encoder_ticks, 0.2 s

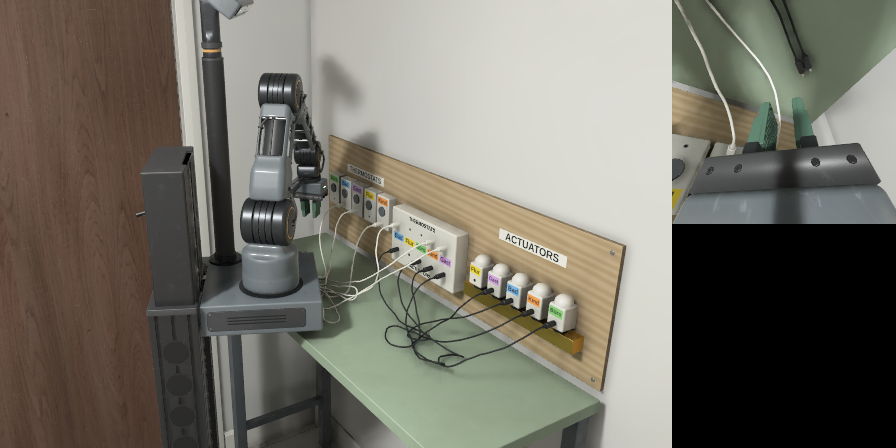R joints -73 20 116 -2 40 12, 187 398 162, 4 8 -100, -89 46 0, 22. Torso joints 576. Base. Camera 69 -1516 837, 9 93 -35, 99 -10 0
1219,2271,3365,2028,2500,2182,22,576,0,0,2048

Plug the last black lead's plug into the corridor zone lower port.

1194,2334,3352,2045,2474,2034,22,576,0,0,2048
